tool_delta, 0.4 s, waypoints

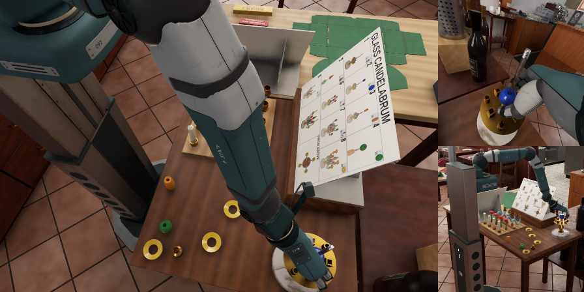R 187 632 87, 40 90 16, 35 1 -94, 48, tips 15 15 124, 21 78 125, 4 78 125. Base. Camera 799, -4 86 52, 100 5 0

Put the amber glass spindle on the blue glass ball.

R504501478501498499498t500501500i500499500m500499500 B500500500
